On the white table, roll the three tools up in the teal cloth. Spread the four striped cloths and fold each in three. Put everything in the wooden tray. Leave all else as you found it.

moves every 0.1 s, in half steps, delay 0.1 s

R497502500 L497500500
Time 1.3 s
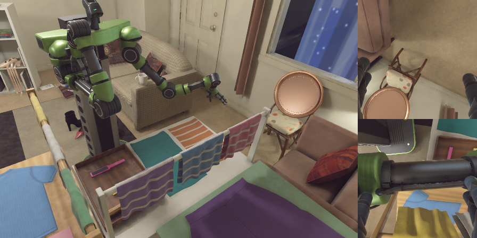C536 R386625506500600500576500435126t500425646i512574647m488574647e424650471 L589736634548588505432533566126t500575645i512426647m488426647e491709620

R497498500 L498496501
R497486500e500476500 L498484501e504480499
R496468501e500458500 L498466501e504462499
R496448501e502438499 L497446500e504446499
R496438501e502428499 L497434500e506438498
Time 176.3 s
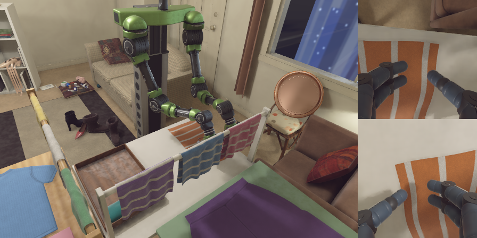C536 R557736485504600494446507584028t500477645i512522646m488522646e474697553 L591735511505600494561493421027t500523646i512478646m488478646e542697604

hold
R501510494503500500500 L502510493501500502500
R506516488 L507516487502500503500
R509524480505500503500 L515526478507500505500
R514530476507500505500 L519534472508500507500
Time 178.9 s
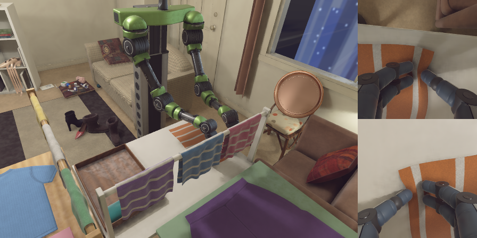C536 R561746479499600501446498584011t500485645i512513646m488513646e481690546 L595746505498600501561502421007t500512646i512487646m488489647e547689595

Rt500504500i500496500m500496500 Lt500495500i500504500m500505500
Rt500504500i500496500m500496500 Lt500495500i500505500m500506500
Rt500504500i500496500m500495500 Lt500495500i500505500m500506500
Rt500504500i500495500m500495500 Lt500494500i500505500m500506500
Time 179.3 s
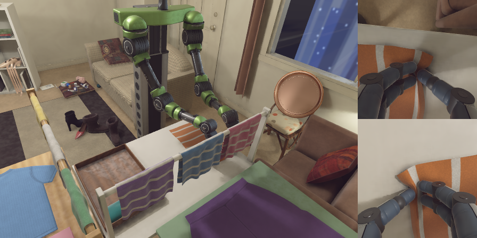C536 R561746479499600502446498584003t500489645i512509646m488510647e481690546 L595746505498600501561502421000t500508646i512492647m488492648e547689595

Rt500504500i500495500m500495500 Lt500498499i500505500m500501499
Rt500504500i500495500m500495500 Li500506500
Rt500505500i500495500m500494500 Li500506500
Rt500501499i500494499m500494499 Lt500493497i500503498m500506498
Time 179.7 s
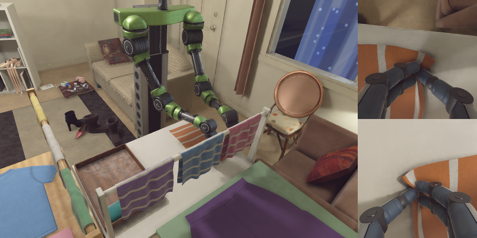C536 R561746479499600502446498584000t500491647i512506648m488507648e481690546 L595746505498600501561502421000t500509646i512496647m488492647e547689595

R496508501t500506497i500494497m500494497 Lt500485493i500508495m500512495
Rt500515492i500488494m500488494 Lt500478488i500514492m500518492
Rt500523488i500483491m500483491 Lt500477487i500516492m500519491
Rt500524487i500482491m500482491
Rt500523488 Li500514493
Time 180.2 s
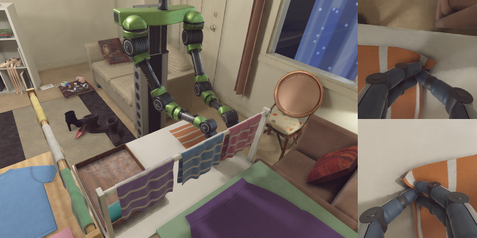C536 R561746479499600502446498584000t500493645i512505647m488505647e481690546 L595746505498600501561502421000t500505645i512498645m488494647e547689595

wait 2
R496502501499500498500 L497502502
R494496502498500497500 L495496504498500497500
R492486503495500497500 L494488505496500495500
R491476507492500493500 L491478507492500493500
R487466513489500493500 L489468512491500492500m500518491
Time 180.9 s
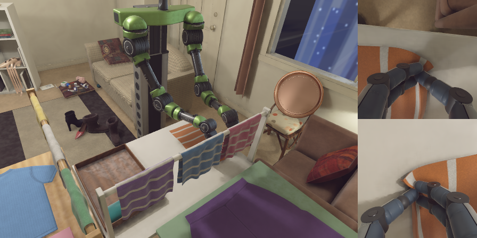C536 R560745479500600500446500584000t500494645i512504647m488505647e480692548 L595745505500600500561500421000t500504644i512499645m488493647e546691597

R485460517488500492500 L486460514487500490500
R481454521487500490500 L482454519486500488500
R477450526486500488500 L477450526486500488500
R472448532484500487500 L473448534486500488500
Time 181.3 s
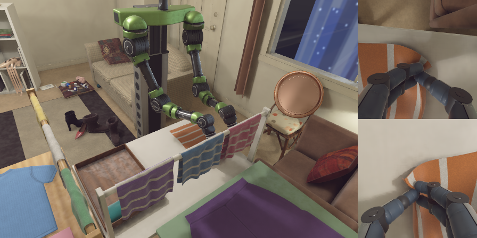C536 R558738482505600493446509584000t500494645i512504647m488505647e474697553 L593738508505600493561491421000t500504644i512499645m488493647e543696603

R467450539484500487500 L467448539486500488500
R465456543484500487500 L465454543484500487500
R463464547484500487500 L462462545484500487500
R459472551483500488500 L459470551482500486500
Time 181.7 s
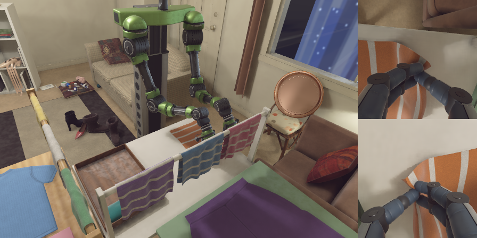C536 R554730488513598484447520582000t500494645i512504647m488505647e466703561 L589730514512598484560480423000t500504644i512499645m488493647e537702613

R455476553482500486500 L457476555482500486500
R454482557482500486500 L452482559482500486500
R452488559482500486500 L453488560483500485500
R450498560483500488500 L450498560484500487500
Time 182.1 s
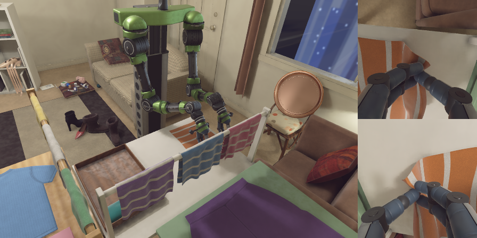C536 R548726496520595474449532580000t500494645i512504647m488505647e455708571 L582726522519595474558468425000t500504644i512499645m488493647e531708626

R452508559484500487500 L452506559484500487500t500481489
R452518559484500487500 L452516559484500487500
R454526557484500487500 L452524559483500488500
R455530556483500488500 L454530557483500488500
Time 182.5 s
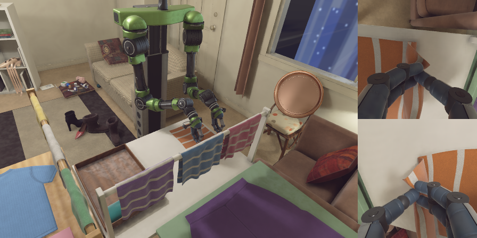C536 R541726506527590466452543576000t500494645i512504647m488505647e442711581 L575726532526590466555457429000t500504644i512499645m488493647e526711642

R457534552483500488500 L455534553483502488500
R459534548486498488500 L459538548486502488500
R462536545487498490500 L462538545487500490500
R465536540490498490500 L464540541490500490500
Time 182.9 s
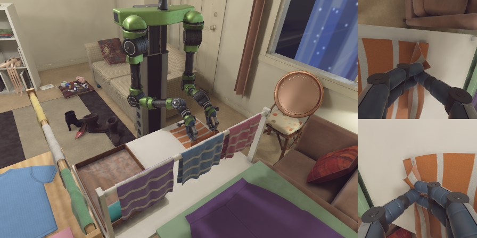C536 R534731514533585458455553572000t500494645i512504647m488505647e428711588 L569731540532585458552447433000t500504644i512499645m488493647e523711657

R469538538488500492500 L467540539490500490500
R471538531491500492500 L469538532491500492500
R476536527491500492500 L474536528492500493500
R479530522493500495500 L476532524
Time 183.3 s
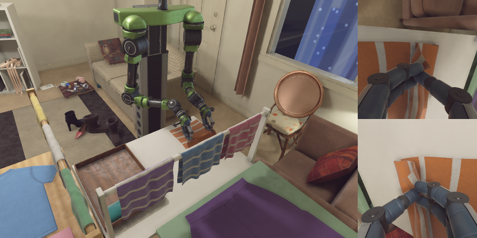C536 R530737520537580453458559569000t500495645i512504647m488505647e419709592 L564737546536580453549441436000t500504644i512499645m488493647e522710667

R482528519 L481530521
R484526515 L482526516499500498500
R486524511 L486524514
R489518509 L489520512
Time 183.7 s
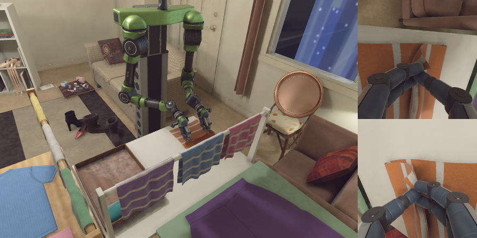C536 R527741524538579451459561567000t500495645i512504647m488505647e415708593 L562741549537579451548439438000t500504644i512499645m488493647e522709671

R491514505 L491516507
hold
hold
hold
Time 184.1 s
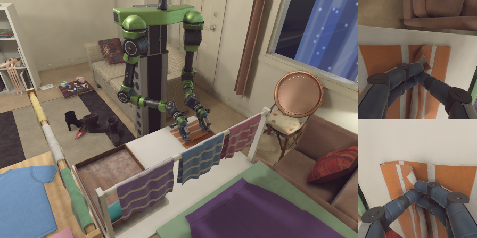C536 R526743525538579451459561567000t500495645i512504647m488505647e414708593 L561743551538579451548438438000t500504644i512499645m488493647e522709672

hold
hold
hold
R499502496
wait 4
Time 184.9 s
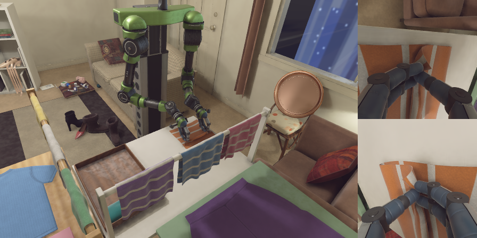C536 R526743524538579451459561567000t500495645i512505647m488505647e414708593 L561743550538579451548439438000t500504644i512499645m488493647e522709672

Rt500517490i500485492m500485492 Lt500484491i500509495m500515493
Rt500505496i500497497m500497497 Lt500496496i500498498m500504496
Rt500491500i500510499m500510499 Lt500511500i500486501m500492499
Rt500486501i500514500m500514500 Lt500516502i500483502m500488500
Rt500484502i500515501m500515501 Lt500518503m500487501
Rt500492501i500508501m500508501 Lt500509501m500493501
